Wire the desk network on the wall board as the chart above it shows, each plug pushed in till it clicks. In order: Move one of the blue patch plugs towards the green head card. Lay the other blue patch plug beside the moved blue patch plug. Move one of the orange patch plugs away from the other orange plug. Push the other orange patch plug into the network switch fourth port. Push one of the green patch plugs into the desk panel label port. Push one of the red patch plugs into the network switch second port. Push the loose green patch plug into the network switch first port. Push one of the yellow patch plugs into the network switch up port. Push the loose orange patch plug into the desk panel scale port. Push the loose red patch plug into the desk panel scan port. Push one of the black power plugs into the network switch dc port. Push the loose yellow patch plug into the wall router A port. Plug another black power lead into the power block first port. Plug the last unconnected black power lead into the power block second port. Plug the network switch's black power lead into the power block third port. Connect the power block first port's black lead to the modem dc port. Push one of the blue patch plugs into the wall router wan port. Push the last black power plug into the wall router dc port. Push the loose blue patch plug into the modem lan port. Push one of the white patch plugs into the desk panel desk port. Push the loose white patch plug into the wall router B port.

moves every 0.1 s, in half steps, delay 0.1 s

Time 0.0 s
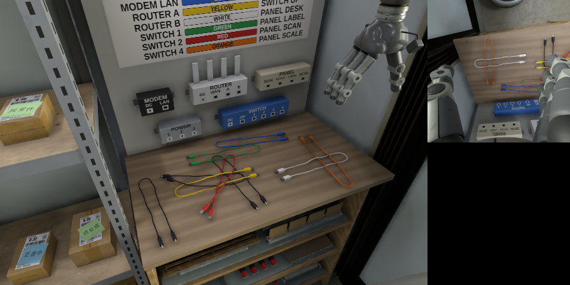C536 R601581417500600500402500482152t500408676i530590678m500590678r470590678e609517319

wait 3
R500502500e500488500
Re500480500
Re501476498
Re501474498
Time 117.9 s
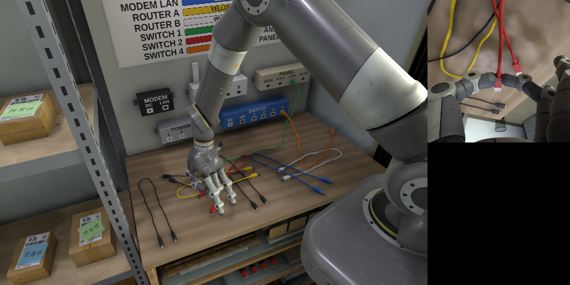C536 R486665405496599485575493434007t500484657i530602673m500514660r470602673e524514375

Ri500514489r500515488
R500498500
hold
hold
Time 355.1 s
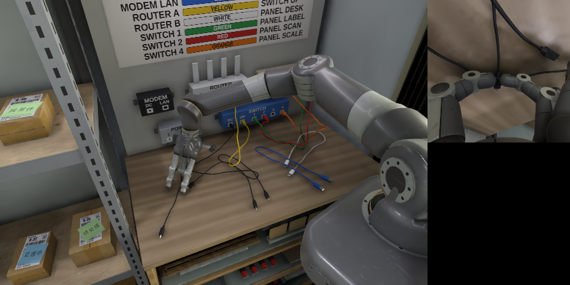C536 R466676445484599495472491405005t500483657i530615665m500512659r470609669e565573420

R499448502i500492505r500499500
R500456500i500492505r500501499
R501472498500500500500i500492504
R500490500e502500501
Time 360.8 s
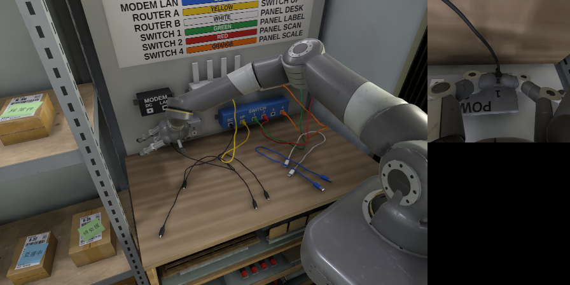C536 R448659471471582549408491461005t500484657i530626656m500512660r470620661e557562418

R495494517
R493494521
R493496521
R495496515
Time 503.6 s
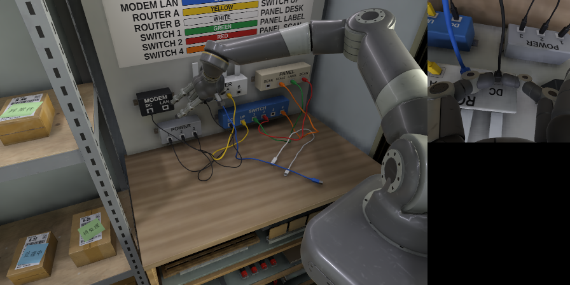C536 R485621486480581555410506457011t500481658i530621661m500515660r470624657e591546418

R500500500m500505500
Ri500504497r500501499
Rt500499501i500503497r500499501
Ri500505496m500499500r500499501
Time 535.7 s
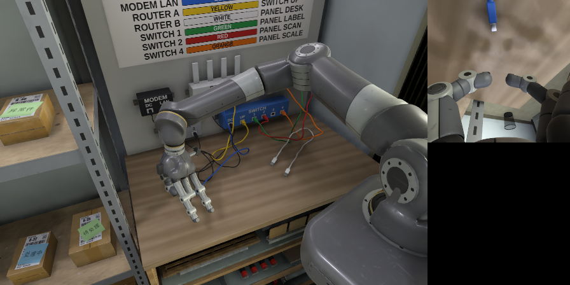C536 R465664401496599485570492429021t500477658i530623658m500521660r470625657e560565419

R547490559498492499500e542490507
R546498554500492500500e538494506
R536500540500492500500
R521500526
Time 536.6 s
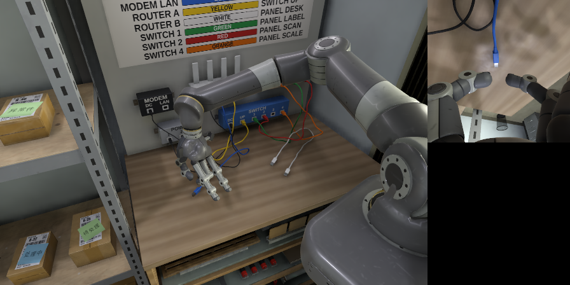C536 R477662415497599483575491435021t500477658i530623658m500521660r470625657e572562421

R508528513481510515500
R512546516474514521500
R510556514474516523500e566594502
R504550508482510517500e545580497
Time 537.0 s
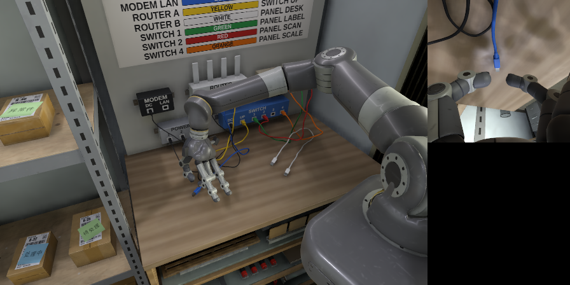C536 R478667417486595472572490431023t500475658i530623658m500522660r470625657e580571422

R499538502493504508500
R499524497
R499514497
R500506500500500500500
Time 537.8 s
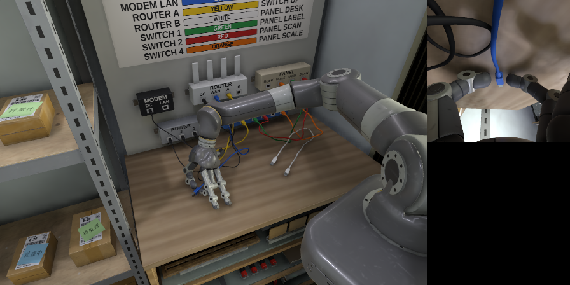C536 R478676418477591466569490429023t500476657i530623658m500522660r470625657e586583422

R501498498m500495500
Rt500504500m500495500
R500498500t500503500m500495500
Rt500503500m500495500
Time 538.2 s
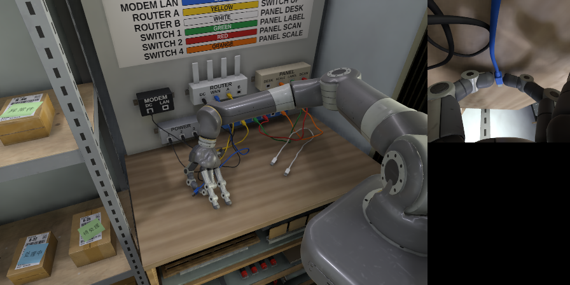C536 R478676418478591465569490429012t500481658i530623658m500516660r470625657e586583422

R502490501t500499499i500501499m500499499
R503478497t500507495i500499501m500488492r500497502
R507462483t500514490i500496504m500477484r500494505
R511454470t500520487i500492506m500470478r500492506
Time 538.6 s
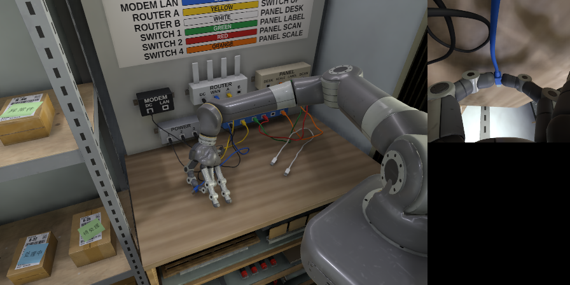C536 R479673417478591465569490428007t500482657i530622659m500513659r470623659e586581422

R512458468i500491507m500472480r500492506e524480503
R508470473t500519489i500492506m500471480r500492506
R504484487i500492505r500492505
Ri500492505r500492505
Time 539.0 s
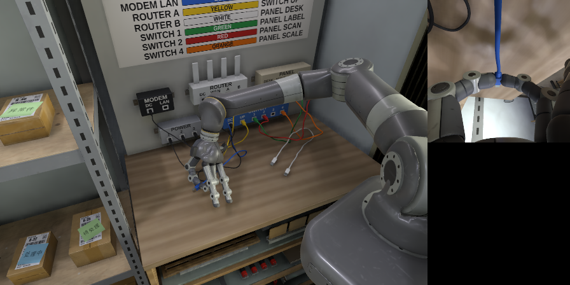C536 R481665411477591466569490428005t500484657i530613667m500512659r470614666e591576422

Ri500492505m500470479r500492505
Ri500492505r500492505
Ri500509494r500508495
Ri500518487r500518487
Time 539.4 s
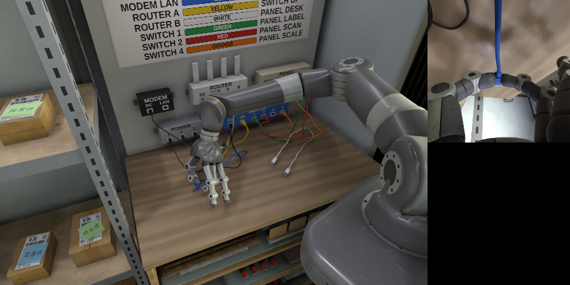C536 R481664411478591465569490429005t500484657i530603673m500512659r470604671e591576422

Ri500518487r500518487
Ri500514489r500513490
hold
hold
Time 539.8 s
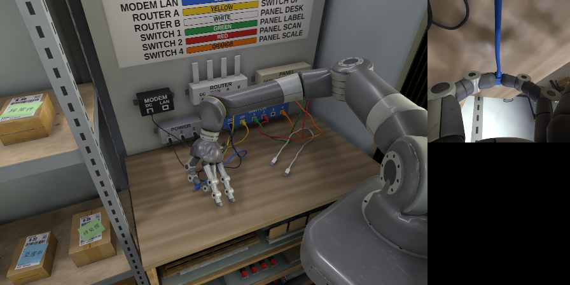C536 R481664411478591465569490429005t500484657i530624658m500512659r470625657e591576422

hold
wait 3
R497492501500510500500
R492480504500524500500
R487466508500540500500
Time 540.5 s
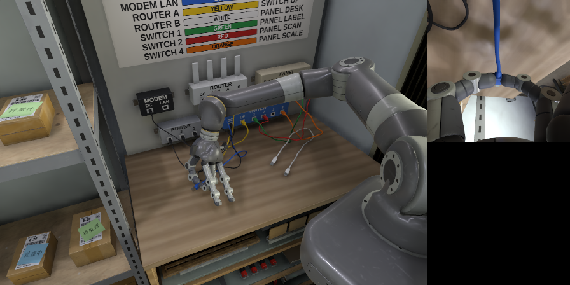C536 R480663411476591467565490425005t500484657i530626656m500512659r470626656e592575422

R484454510500554500500e530486497
R482448511500560500500e533482496
R482448511500562500500e522476496
R479448512500564500500
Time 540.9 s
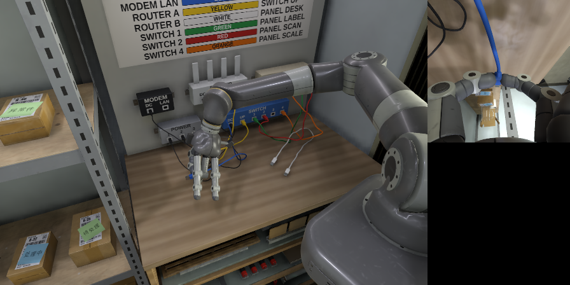C536 R476653414465591479529490405005t500484657i530626656m500512659r470626656e597572421

R477448512499564502500
R480448511499564502500e497464497
R481448513500564500500e486464498
R480454517501564503500e482466498
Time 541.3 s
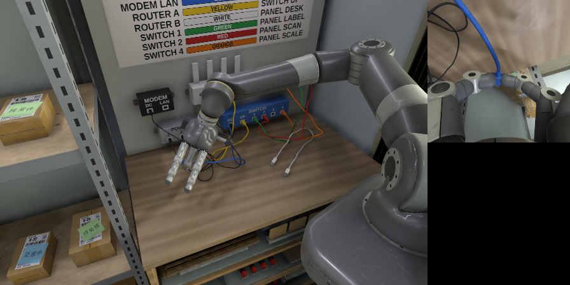C536 R472641417459591499479489403005t500484657i530626656m500512659r470626656e598564420

R479464521505566506500e477468499
R480472525506566506500e466472500
R480478529508566507500e452474500
R480482529508566509500e448472498
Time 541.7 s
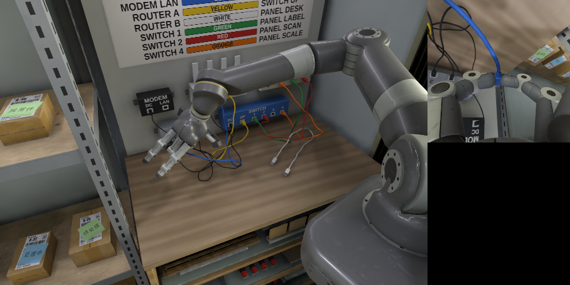C536 R467634423460589523435490425005t500484657i530626656m500512659r470626656e592557420

R480482529508564509500e444474497
R482482530501552517500e470502501
R484484531493536529500e517538507
R489486534484520543500e564580510
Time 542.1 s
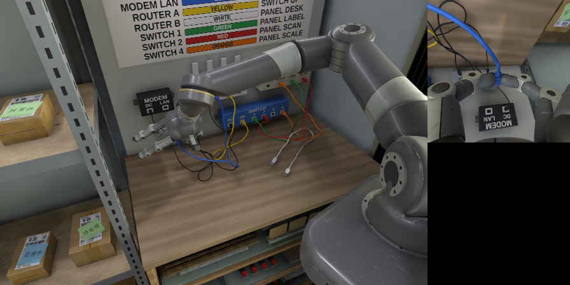C536 R463629430464584540411482459005t500484657i530626656m500512659r470626656e583554420

R491488535480508557500e600596502
R489488534478502562500e612588491
R488488532476498564500e602580482
R488488532476498564500e585582476
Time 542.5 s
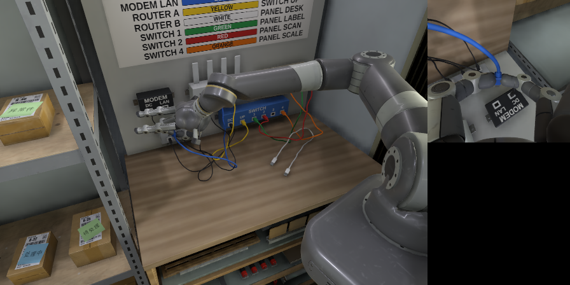C536 R459626437434569532424441472005t500484657i530626656m500512659r470626656e601571420

R490488531478498562500e572590472
R491488529479498560500e554612467
R491490529477498562500
R490492531477498560500
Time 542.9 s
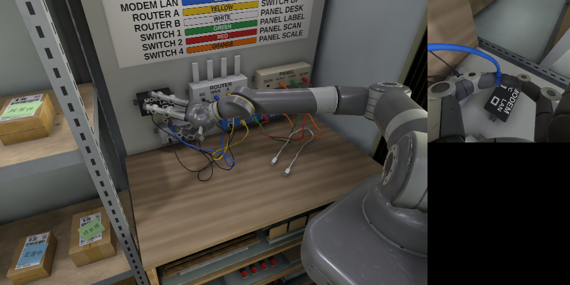C536 R456622444410537522459410485005t500484657i530626656m500512659r470626656e615591415

R491492529481500553500
R490494526483500547500
R487496534485500541500e476498509
R484502545489502534500e462482520
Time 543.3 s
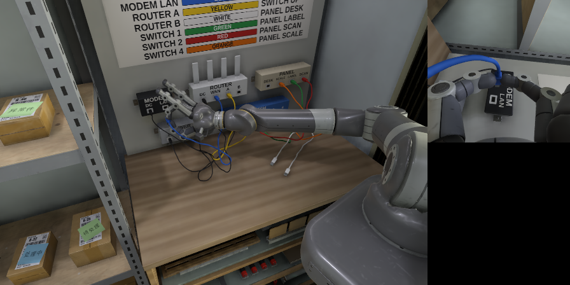C536 R454619450402504518496400500005t500484657i530626656m500512659r470626656e617606410

R482506551495502522500e455476524
R479510552e456476522
R482508545499500502500e464480516
R488506532
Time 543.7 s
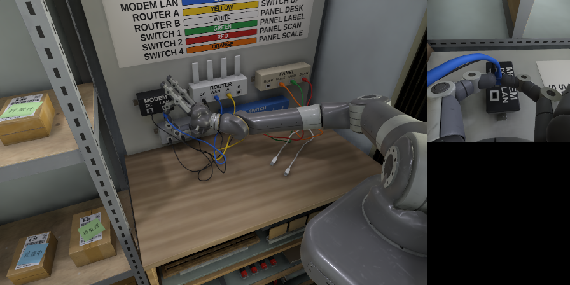C536 R450621461402491518509401504005t500484657i530626656m500512659r470626656e608600415

R495502517
hold
hold
hold
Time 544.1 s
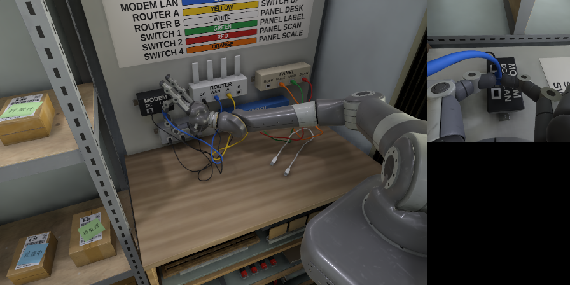C536 R448621464402491518510401504005t500484657i530626656m500512659r470626656e604598417

hold
R501502503
R504502508
R506502514502500501500
R505502516
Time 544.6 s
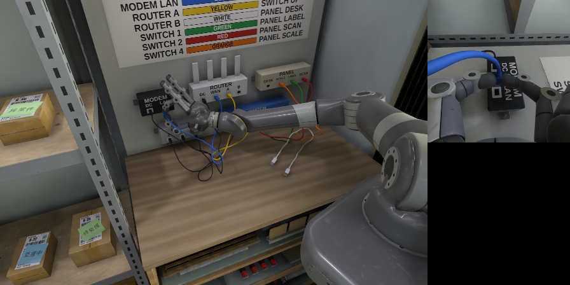C536 R449621465402491519510401504005t500484657i530626656m500512659r470626656e604598417

R505502512
R503500509
R503500505
R502500501502498501500
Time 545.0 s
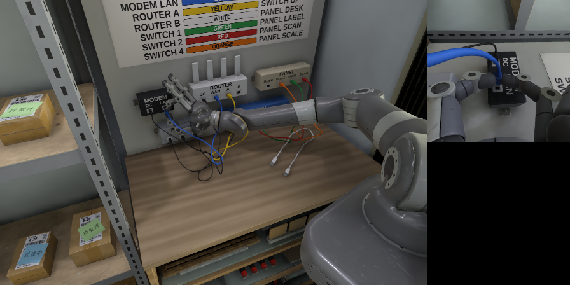C536 R450622468402491518510401503005t500484657i530626656m500512659r470626656e603596417

R500500500
R498500499500500500500
hold
hold
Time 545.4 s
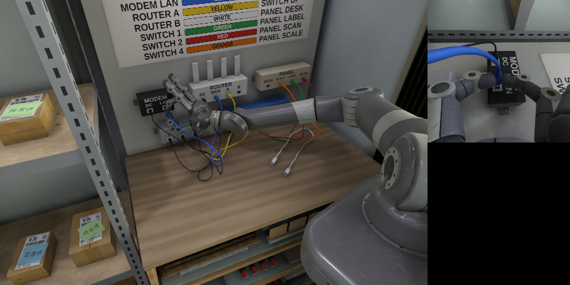C536 R450622468402490518510401502005t500484657i530626656m500512659r470626656e603595417

hold
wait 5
R500500506
R498498512
R496498511
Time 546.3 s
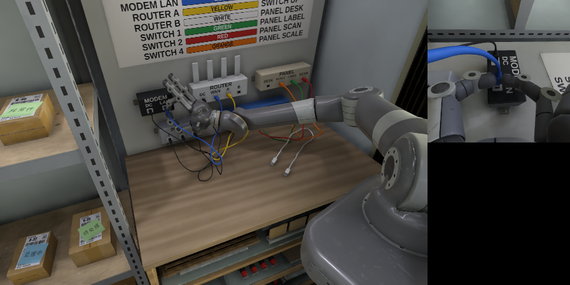C536 R450622469402491518510401502005t500484657i530626656m500512659r470626656e602595418

R496500507
R500500508
R501500511
R498500512
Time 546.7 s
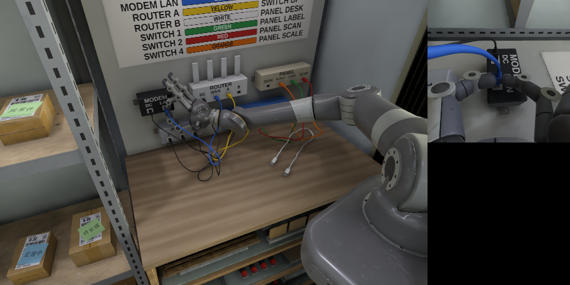C536 R449622470402490517510401502005t500484657i530626656m500512659r470626656e601594418

R498500514
R498500514
hold
hold
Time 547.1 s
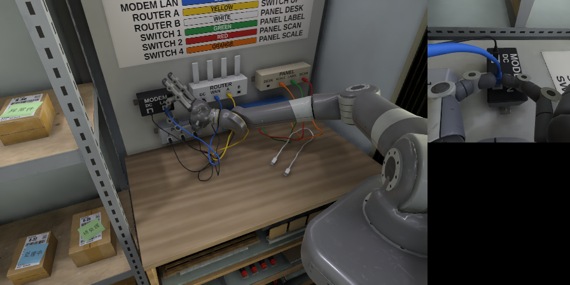C536 R449622471402491517510401502005t500484657i530626656m500512659r470626656e600594418

hold
R497500516
R495500522
R495500524
R496500526
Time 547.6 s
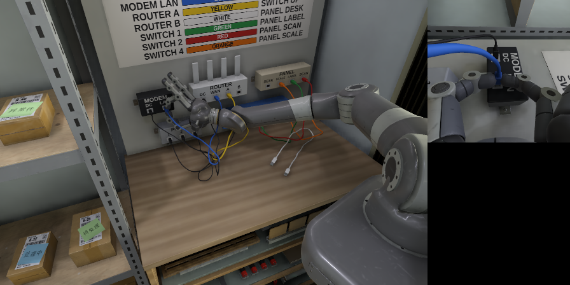C536 R449622472402491517510401502005t500484657i530626656m500512659r470626656e599593419

R494500525
R493500523
hold
R495502517
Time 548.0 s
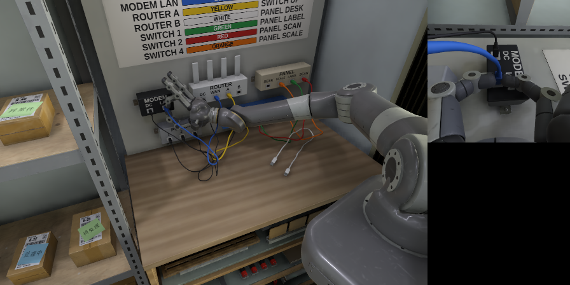C536 R449622473402491517510401502005t500484657i530626656m500512659r470626656e598593419

R500502508
R502500501
R503500499
hold
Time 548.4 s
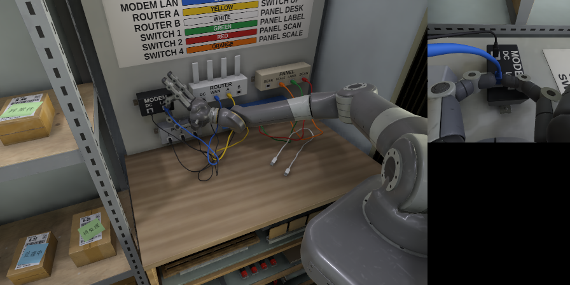C536 R449622473402491518510401502005t500484657i530626656m500512659r470626656e599593419

hold
hold
Re494480505
Re484462510
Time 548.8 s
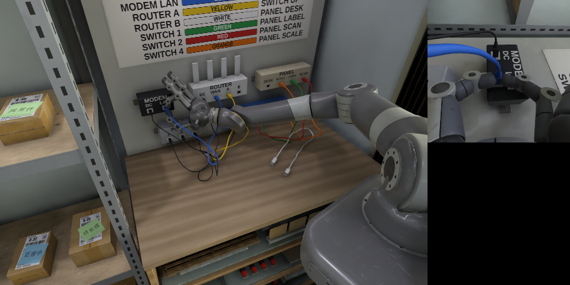C536 R449622473402490518510401502005t500484657i530626656m500512659r470626656e599593419

Re480456511
Re478456510
Re479456508
Re475454507
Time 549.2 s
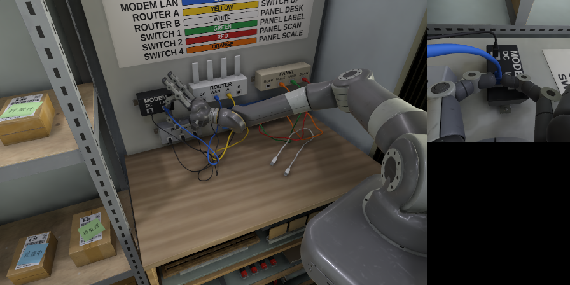C536 R449622473402490518510401502005t500484657i530626656m500512659r470626656e595584421

Re475458505
Re472456504
hold
Re464460501
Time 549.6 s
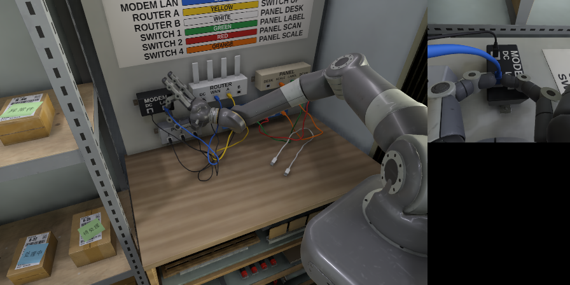C536 R449622473402491518510401502005t500484657i530626656m500512659r470626656e589574422

Re454450500
Rt500512493m500479487e465460498
Rt500503499m500494498e475478499
Rt500499500m500501500
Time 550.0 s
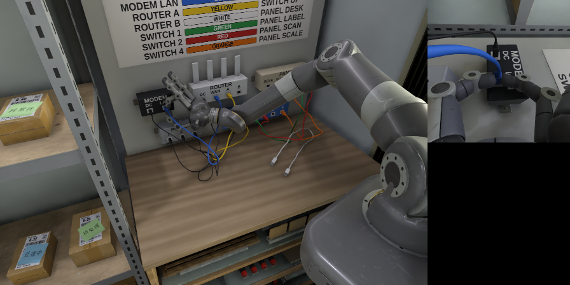C536 R449622473402490518510401502005t500483657i530626656m500512659r470626656e582565422

R500500500t500498500m500502500e494496500
Rt500497499m500503499e492494500
Rt500495499m500505499
Rt500494500i500499501m500507500r500499501
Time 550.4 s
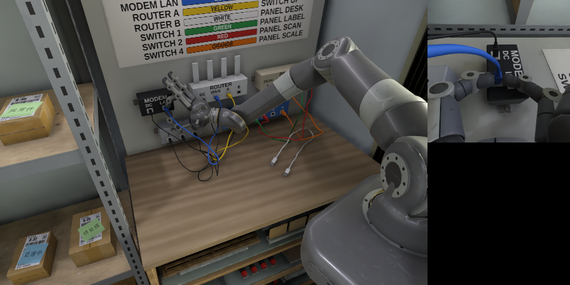C536 R449622473402491518510401502011t500481657i530626656m500515659r470626656e580563421

Rt500496501m500505501
Rt500499501
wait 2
R502500501
R504500499500502500500
